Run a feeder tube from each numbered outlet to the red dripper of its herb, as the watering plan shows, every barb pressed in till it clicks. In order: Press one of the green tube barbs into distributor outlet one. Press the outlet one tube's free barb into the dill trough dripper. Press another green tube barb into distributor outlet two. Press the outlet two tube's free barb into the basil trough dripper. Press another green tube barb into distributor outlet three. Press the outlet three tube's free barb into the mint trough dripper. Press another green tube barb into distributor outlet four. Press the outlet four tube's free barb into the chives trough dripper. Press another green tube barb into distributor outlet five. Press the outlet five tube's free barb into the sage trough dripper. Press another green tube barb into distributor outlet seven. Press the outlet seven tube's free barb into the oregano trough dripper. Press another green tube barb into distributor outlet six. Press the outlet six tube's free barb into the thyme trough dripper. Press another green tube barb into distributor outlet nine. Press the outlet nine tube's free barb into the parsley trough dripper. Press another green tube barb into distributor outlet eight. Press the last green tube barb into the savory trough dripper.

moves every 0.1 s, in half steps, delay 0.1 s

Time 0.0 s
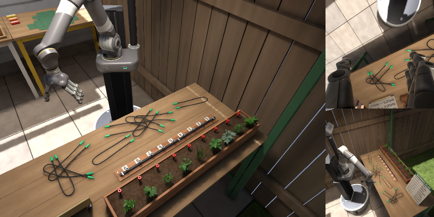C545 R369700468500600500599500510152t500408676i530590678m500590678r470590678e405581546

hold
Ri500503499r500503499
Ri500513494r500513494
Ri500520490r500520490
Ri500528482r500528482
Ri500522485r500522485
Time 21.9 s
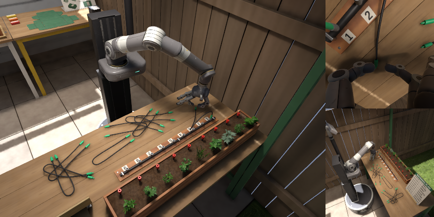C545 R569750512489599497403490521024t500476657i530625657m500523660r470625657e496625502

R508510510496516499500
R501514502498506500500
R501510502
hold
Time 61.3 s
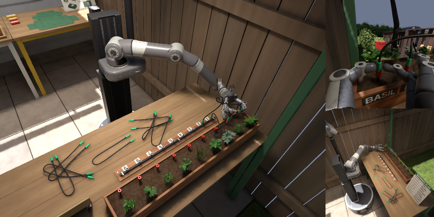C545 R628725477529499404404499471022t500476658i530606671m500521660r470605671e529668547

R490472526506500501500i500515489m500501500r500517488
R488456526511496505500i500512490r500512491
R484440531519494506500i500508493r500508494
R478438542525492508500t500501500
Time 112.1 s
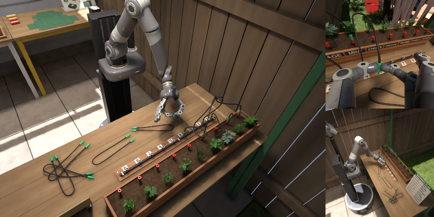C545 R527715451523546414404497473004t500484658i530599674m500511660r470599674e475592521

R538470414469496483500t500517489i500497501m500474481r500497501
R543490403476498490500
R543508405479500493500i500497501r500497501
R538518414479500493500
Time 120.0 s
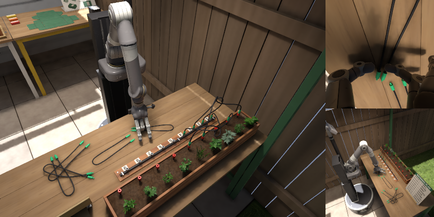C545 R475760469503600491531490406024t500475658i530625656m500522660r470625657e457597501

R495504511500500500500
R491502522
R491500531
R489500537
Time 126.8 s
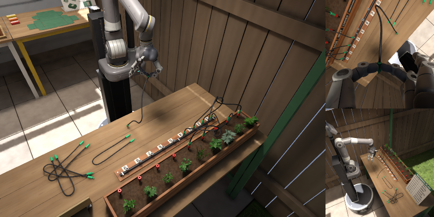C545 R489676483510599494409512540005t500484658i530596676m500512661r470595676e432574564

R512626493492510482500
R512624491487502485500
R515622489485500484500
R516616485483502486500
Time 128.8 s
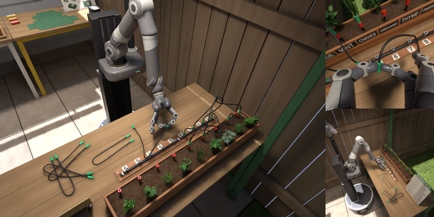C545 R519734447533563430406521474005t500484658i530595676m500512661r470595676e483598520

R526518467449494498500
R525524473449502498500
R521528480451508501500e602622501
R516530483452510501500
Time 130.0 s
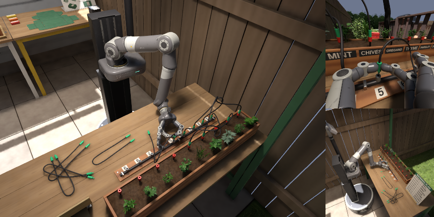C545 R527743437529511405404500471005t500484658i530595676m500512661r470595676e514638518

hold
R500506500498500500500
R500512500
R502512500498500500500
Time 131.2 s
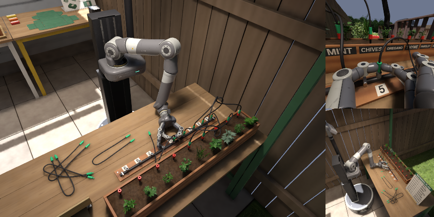C545 R527747437529504404404499471004t500484658i530595676m500512661r470595676e518648519

R498526501
R498526501
hold
hold
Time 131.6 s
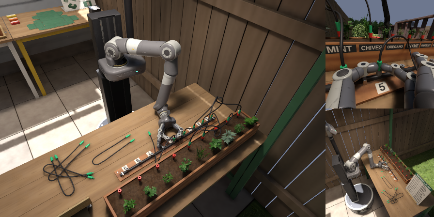C545 R527749437529503404404500471004t500484658i530595676m500512661r470594676e518650519

R500512502
R500506502t500513492m500479486
R500504502t500504498m500492496
Rt500499500m500501500
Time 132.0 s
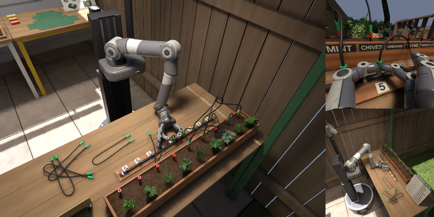C545 R527749437529504404404500471004t500484658i530594677m500512661r470594676e518649519

Rt500498500m500502500
Rt500496500m500504500
R500500502t500495500m500505500
R497498505t500492500i500515492m500509500r500514493
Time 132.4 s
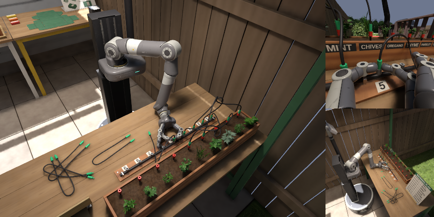C545 R527749438529504404404499471011t500481658i530594677m500515661r470594676e518649519

R495496513i500517491m500507499r500517491
R493492523t500496499i500517490r500521488
R495490530504500501500i500516489r500518487
R499490533508500502500i500514489r500513490
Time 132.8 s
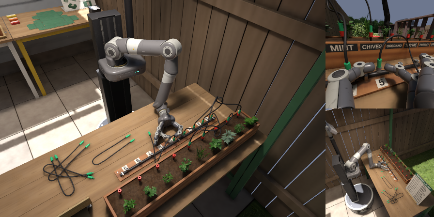C545 R526748442529506404404500471023t500476658i530614666m500522660r470615664e519647522

R506488545515500506500r500509493
R515486557523502507500
R522480565533502510500i500503498r500502498
R522478563540500511500
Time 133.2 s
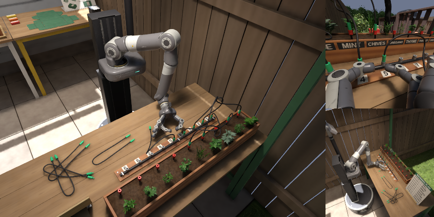C545 R529745454527524407404499472024t500475657i530624658m500522660r470624657e514630525

R502478537537500507500
R477482511531498501500r500501499
R459488492539498499500
R444494483549496499500
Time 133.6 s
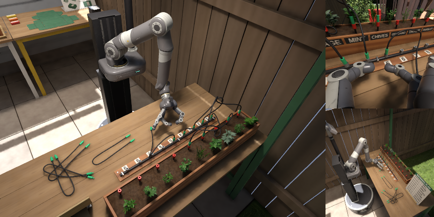C545 R525742459527549417404505472024t500475657i530625657m500522660r470625657e498610522

R437496481551494502500
R439500482549494503500
R442502482546494507500
R442502482545492509500
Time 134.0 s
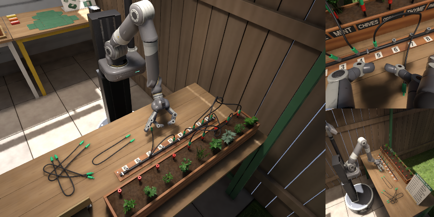C545 R512743456528575440405513471024t500475657i530625657m500522660r470625657e474595515

R444500483542494512500
R446502485539494517500
R455502490538494521500
R460502489538496523500
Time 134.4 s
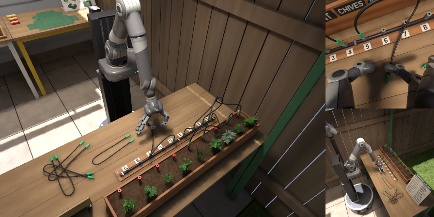C545 R501743454521592466405511471024t500475657i530625657m500522660r470625657e463591513

R463504489537496525500
R467506492536496529500
R470508495534500531500
R474508498528502529500
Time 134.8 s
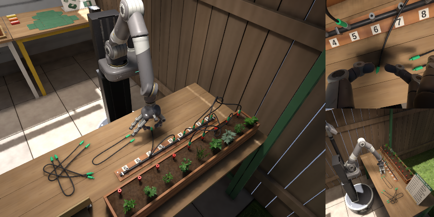C545 R493745454502600493404500470024t500475657i530625657m500522660r470625657e470595512

R482512498517500523500
R490514498505500514500
R494510499501500506500
R498502500
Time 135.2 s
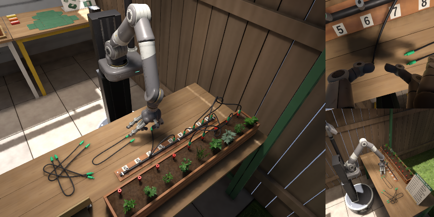C545 R490747454491600500405491470024t500475657i530625657m500522660r470625657e476599510

hold
hold
R501496502
R504492509500504500500
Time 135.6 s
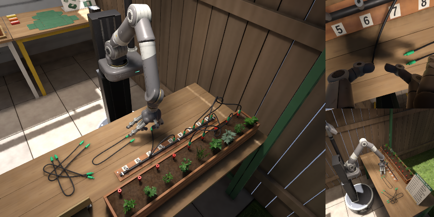C545 R490747454491600500405491470024t500475657i530625657m500522660r470625657e476599510

R509500525494516499500
R515510541486528499500
R515514541484532498500
R509514533486528497500
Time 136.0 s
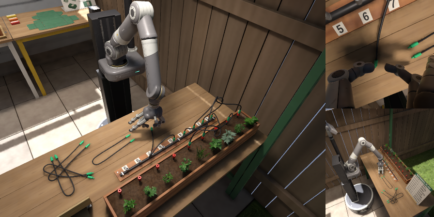C545 R493748461491599494401491489024t500475657i530625657m500522660r470625657e480597517

R502518519492518498500
R500522508496508499500
R501516502
hold
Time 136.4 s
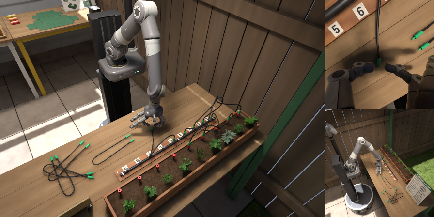C545 R493752464492599491400491498024t500475657i530625657m500522660r470625657e483599519

hold
R497518497502488500500t500503501m500497500
R495536497504480501500t500503499i500499501m500495498r500498502e496518462
R497536497t500503500i500500499m500497500r500500501e498520467
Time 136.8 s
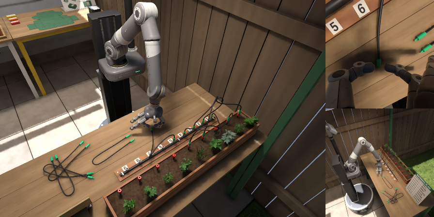C545 R493756464492599492401491490020t500477658i530624657m500520660r470624657e483601515

R500526500500496500500t500503499i500498501m500495498r500498502e503516480
R500518502t500502501i500501499m500498501r500500499e507512489
R500510500t500503501m500496501e503506495
Rt500504500m500496501e501502496
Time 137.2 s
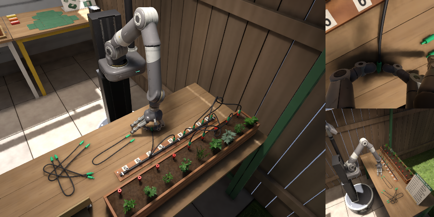C545 R493760463492599491401491488014t500479658i530625657m500516660r470620661e484604512

Rt500504500m500495500
Rt500505500m500495500
Rm500495500
Rt500502498i500498502m500495497r500504496
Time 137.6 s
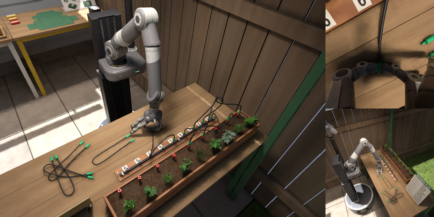C545 R493760463492599491401491488006t500483659i530625657m500513661r470619662e484603512

Ri500495504r500503497
R500494500t500504498i500494505m500493496r500502498
R500484500t500504498
R500472500i500497503r500503497
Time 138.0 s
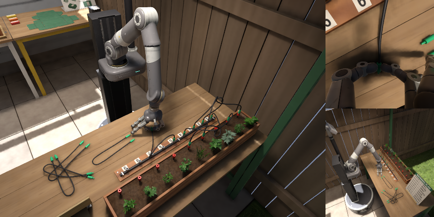C545 R492759463492599491401491488005t500483658i530620661m500512660r470617664e483602513

R500468500
R500478500
Ri500501499r500505496
R500500500
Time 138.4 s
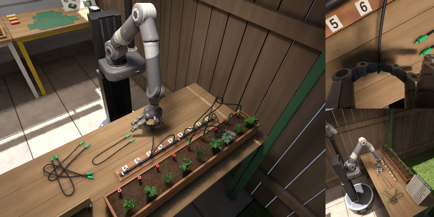C545 R492754463492599491401491488005t500483658i530618663m500512660r470616665e482599515

hold
R500498500
R504488501501500496500
R514474503502500492500
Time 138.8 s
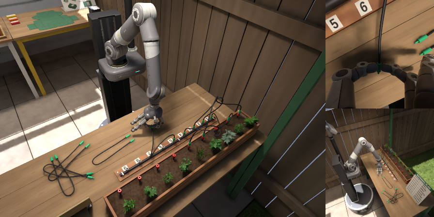C545 R493753463493599492401492488005t500483658i530617664m500512660r470619662e480599515

R536460513497498479500
R562450523490496465500
R572452527480496461500
R578458528472496461500
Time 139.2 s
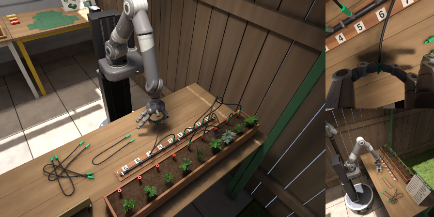C545 R505743467515598484402513485005t500483658i530617664m500512660r470619662e468590519

R585458532469500466500
R590456535466502469500
R592460536467502476500e519494535
R589464533467504484500t500505498i500502498m500493496r500500499e536502539
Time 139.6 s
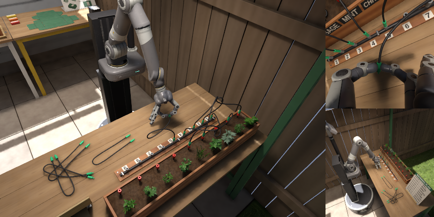C545 R525734474535585461407530480005t500483658i530617664m500511660r470619662e466586525

R580468529469504491500
R568472526470504495500t500506497m500491495r500499500
R568472524469504499500i500503498m500490495
R575472524467504502500
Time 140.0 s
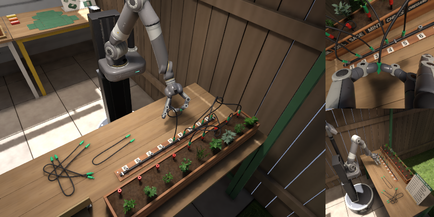C545 R542727479537572442407529476005t500483658i530615665m500511660r470613667e476588535

R583470523460504505500t500507496i500502498m500489494r500504497
R587466522453504508500m500488493
R594462520448504511500t500508496i500499501m500487493r500504497
R600458511447504514500i500495503m500486492
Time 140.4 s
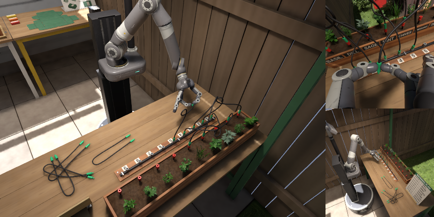C545 R561719483532551420405514471005t500483658i530617664m500511660r470614666e493596546

R590460494458504515500t500509495r500501499
R568468473473502512500i500497502m500485491
R548476443482500506500t500510494i500495503m500484490
R538488416484498498500
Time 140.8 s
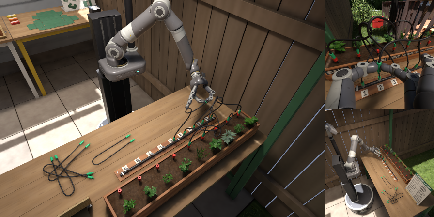C545 R576711477526534410404498472005t500483658i530612667m500511661r470612667e503606549

R532502405482498496500t500511494i500495503m500483490r500502498
R528514406479498493500i500496502m500482489r500502498
R524520415479498493500
R521528427481498494500t500512493i500497502m500481488r500503497e540568470
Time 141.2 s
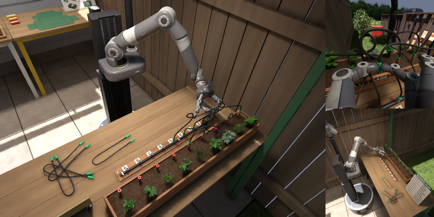C545 R583713457527520406404498472005t500483658i530606670m500511661r470609670e512618543

R516530440483498494500t500513492i500498502m500480487r500504497e535566473
R513532454485498494500e529562480
R510526465489498495500t500514491i500497502m500478486r500504497
R506518475494498499500
